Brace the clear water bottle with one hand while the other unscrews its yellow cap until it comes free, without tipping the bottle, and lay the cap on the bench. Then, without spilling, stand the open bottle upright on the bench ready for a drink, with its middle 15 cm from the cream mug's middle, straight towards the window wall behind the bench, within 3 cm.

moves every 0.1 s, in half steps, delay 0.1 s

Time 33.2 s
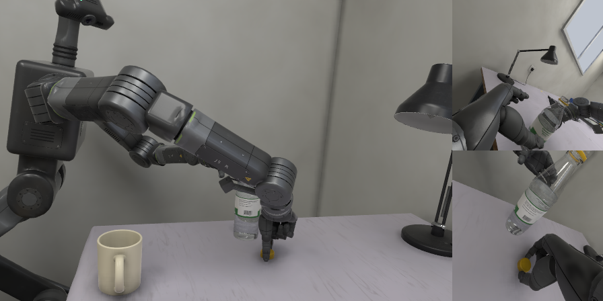C511 R530596446500600500527500596017t515524625i515568625m507545563r490543556l478542551e458513420 L514565499515521403403520489088t515505624i521404627m504401626r488401622l472401605e430577597

R497464503t500495500i500505500m500499502r500499501l500499501
R496440501t500493500i500507500m500499506r500499502l500500503
R496418501t500495500m500498507r500498506l500499503
R497400503500502500500m500499507r500499504l501497504
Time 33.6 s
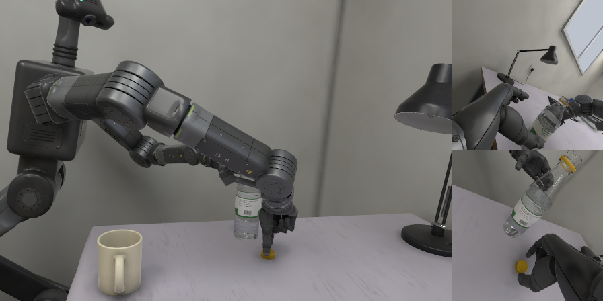C511 R530591447500600500527500596024t515520625i515574626m507544565r490542557l478541552e457510419 L514565499515521403403520489088t515505624i521404627m504401626r488401622l472401605e430577597

R497388503500504500500m500500505r500497504l501498504e475464485
R496382504500506500500m500501504r500498503l500500502
R494384506500506500500r500500502l500500502
R494384511500508500500r500500502e476472490
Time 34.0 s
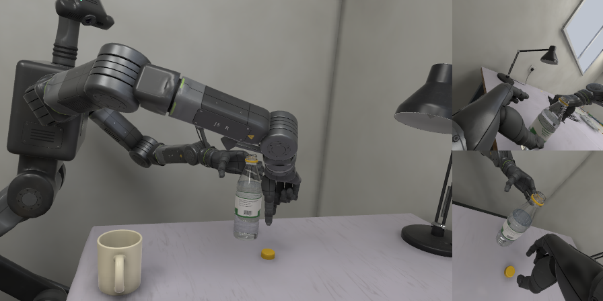C511 R530571447500600500529500596027t514517625i515576625m507543573r490539563l478539557e452503416 L514565499515521403403520489088t515505624i521404627m504401626r488401622l472401605e429577597

R494386514500510500500r500500502l501500502e480470494
R490386521500512500500r500501502
R484390532500514500500
R474402553499518501500
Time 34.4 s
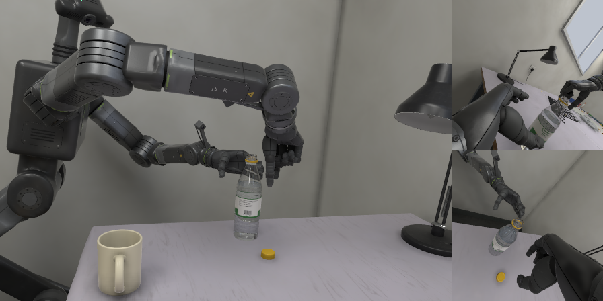C511 R529551449500600500535499594028t514517625i515577625m507544574r490539565l479539559e447497415 L514565499515521403403520489088t515505624i521404627m504401626r488401622l472401605e429577597

R466420572500520500500
R458452588500518500500
R456484593500516500500
R463512577500512500500
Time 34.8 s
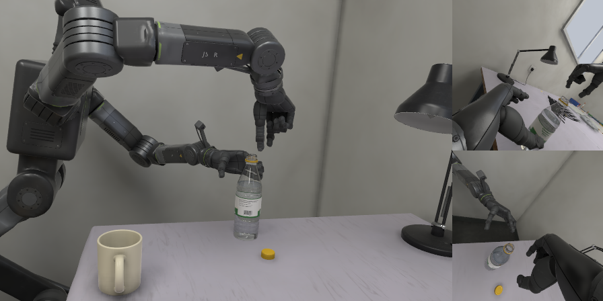C511 R524536461500600500545500589028t514517625i515577625m507544574r490540566l479539559e442489414 L514565499515521403403520489088t515505624i521404627m504401626r488401622l472401605e429577597

R475526552500508500500
R487522524
hold
R497500503
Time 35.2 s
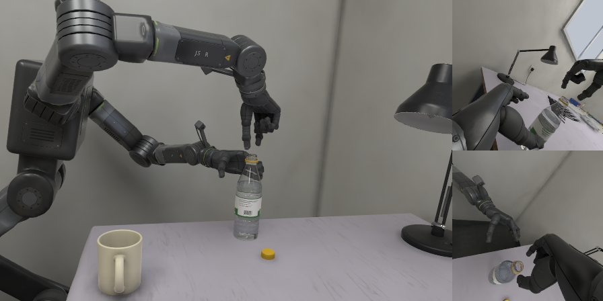C511 R519539472500600500551500586028t515517625i515577625m507544574r490540566l479539559e440487414 L514565499515521403403520489088t515505624i521404627m504401626r488401622l472401605e429577597

hold
hold
hold
R500508500t500503500i500497500
R501520501t501507499i501493499m500500499
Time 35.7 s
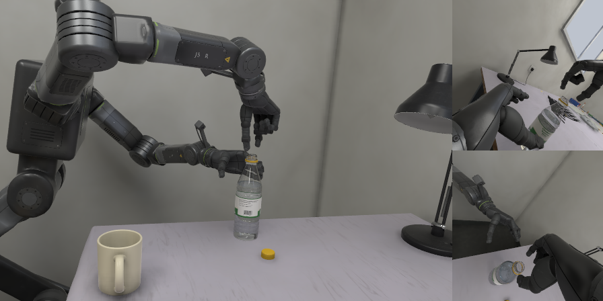C511 R519539472500600500551500586028t515517625i515577625m507544574r490540566l479539559e440487414 L514565499515521403403520489088t515505624i521404627m504401626r488401622l472401605e429577597

R501534501t500502500i500498500m499500500
R499538501
R496536501t500498500m500500501
R496524501
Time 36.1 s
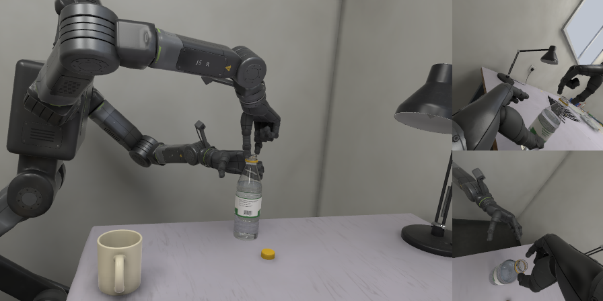C511 R519545472500600500550500586022t515521624i515573625m506544574r490540566l479539559e441489414 L514565499515521403403520489088t515505624i521404627m504401626r488401622l472401605e429577597

R497512503
hold
hold
Rt500503500i500497500
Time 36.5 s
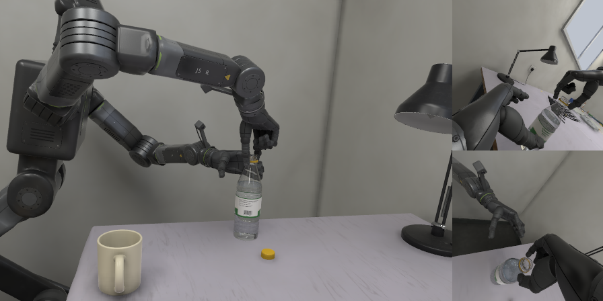C511 R519549472500600500550500586024t515520624i515574626m506544574r490540566l479539559e442491413 L514565499515521403403520489088t515505624i521404627m504401626r488401622l472401605e429577597

Rt500505500i500494500
hold
Rt500504500i500494500
Rt500503500i500494500
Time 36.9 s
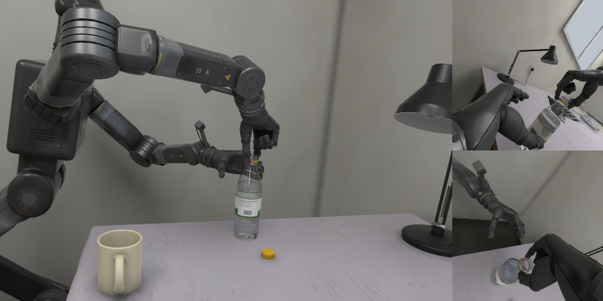C511 R519549472500600500550500586016t515525624i515569626m506544574r490540566l479539559e442490413 L514565499515521403403520489088t515505624i521404627m504401626r488401622l472401605e429577597

Rt500503500i500494500
Rt500499500i501494500
Rt500505499i501493498m500500499
Rt501515496i502485495m500500497r500500498l500500498
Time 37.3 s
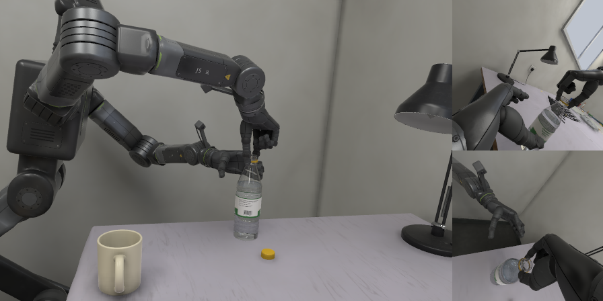C511 R519549472500600500550500586013t515525624i515563626m506544574r490540566l479539559e442490413 L514565499515521403403520489088t515505624i521404627m504401626r488401622l472401605e429577597

R497498500t503525492i504478491r500500497
R497496500t503526491i504477490m500500497r500500497l501500497
R496490499t503526491i504476490m500500497r500500497
R494480497t502519495i503483494m500500497r500500497l501501498
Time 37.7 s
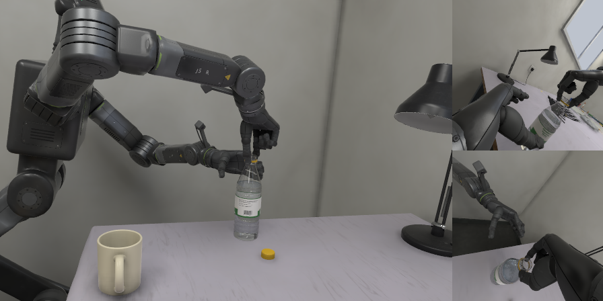C511 R519549472500600500550500586010t515527624i515562625m507544571r490540563l479539557e442491413 L514565499515521403403520489088t515505624i521404627m504401626r488401622l472401605e429577597

R489470489t501512497i502490497m500500497r500500497l500500498
R483462477t501515496i502487496m500500497r500500497l500500498
R472464460t501517495i502484494m500500497l500500498
R465470447t502520494i503481493m500500497r500501498l500501498
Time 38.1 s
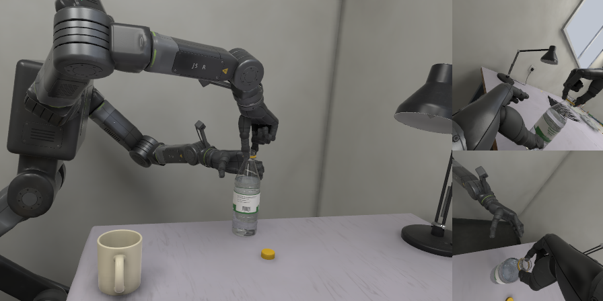C511 R517544469500600500551500586011t515527624i515562625m507544567r491540559l479540554e440491411 L514565499515521403403520489088t515505624i521404627m504401626r488401622l472401605e429577597

R461478440t502522493i504479492m500500497l500501498
R461484437t502525492i504477491r499501498
R463486439t503526491i504476490m500501498r499501499l500501499e459542467
R461490437e461550468
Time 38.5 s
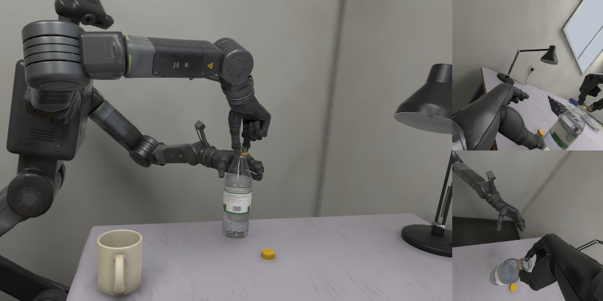C511 R511541457500600500551500586010t515528624i515562625m507544564r490541557l479541552e431497404 L514565498515521403403520489088t515505624i521404627m504401626r488401622l472401605e429577597

R461490437r500502499l500501499e464558471
R460492436
R460494439
R460496439
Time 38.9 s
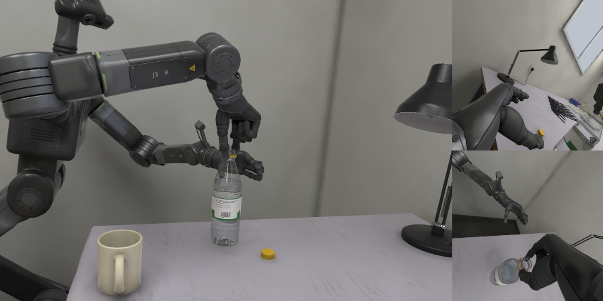C511 R504541445501600500550499586011t515528624i515562625m507545563r490543556l478542551e424508398 L514565499515521403403520489088t515505624i521404627m504401626r488401622l472401605e429577597

R460498439
R461498437
R460500436
R461500437
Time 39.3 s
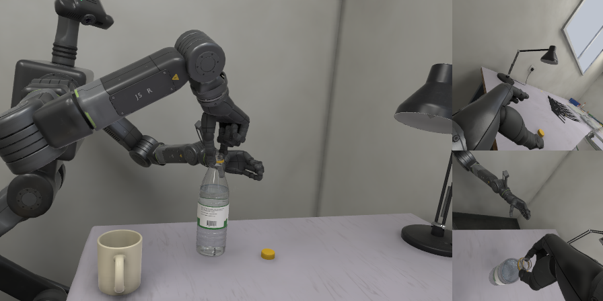C511 R498541433501600501551499586011t515528624i516562625m507545563r490543556l478542551e422528397 L514565499515521403403520489088t515505624i521404627m504401626r488401622l472401605e430577598

R463502444
R468504453
R475506463
R483504474
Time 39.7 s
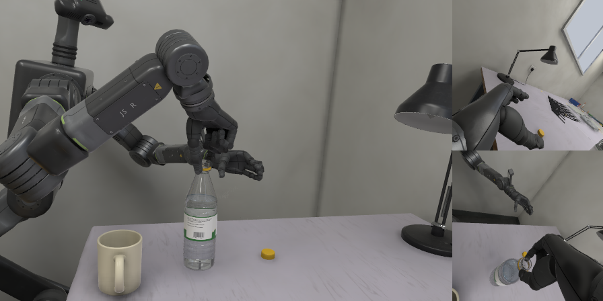C511 R492543423500600500551499586011t515528624i516562625m507545563r490543556l478542551e421540399 L514565499515521403403520489088t515505624i521404627m504401626r488401622l472401605e429577598

R489500486
R493496496
hold
hold
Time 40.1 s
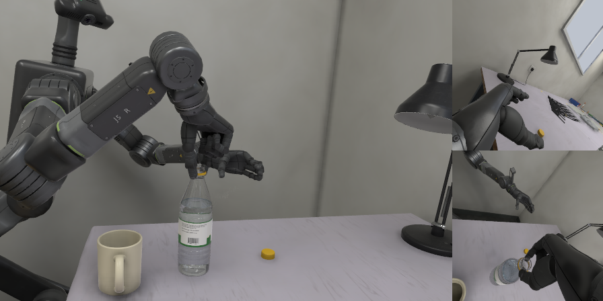C511 R490544420500600500551500586011t515528624i516562625m507545563r490543556l478542551e421542399 L514565499515521403403520489088t515505624i521404627m504401626r488401622l472401605e429577598

hold
hold
R497504503
R497512503
